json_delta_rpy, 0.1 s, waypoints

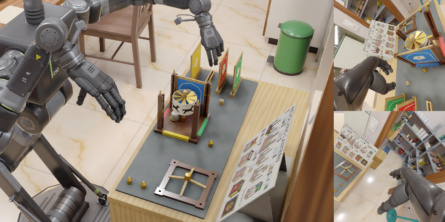R 416 -359 1366, 0 0 -100, 100 0 0, 96, tips 15 -12 123, 21 106 124, 4 106 125, -13 107 122, -28 104 102. L 518 391 1076, 21 12 -97, -54 84 -1, 28, tips 15 -25 124, 24 -69 126, 6 -68 125, -10 -40 66, -22 -39 59. Base. Camera 867 -1164 2119, -25 73 -64, 94 35 3

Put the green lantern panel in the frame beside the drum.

{"right": {"position": {"x": -0.5, "y": -0.1, "z": 0.1}}, "left": {"position": {"x": 20.2, "y": 37.2, "z": -6.6}, "rotation": {"roll": 0.1, "pitch": 0.0, "yaw": 14.0}, "thumb": {"thumb_x": 0.2, "thumb_y": 0.1, "thumb_z": 0.0}, "index": {"index_x": 0.0, "index_y": -0.1, "index_z": 0.0}, "middle": {"middle_x": 0.0, "middle_y": 0.1, "middle_z": 0.0}, "ring": {"ring_x": -0.1, "ring_y": -1.0, "ring_z": -0.5}, "little": {"little_x": 0.2, "little_y": 0.0, "little_z": 0.1}}, "base": {"forward": -0.2, "left": 0.2, "turn_left": 0.0}}
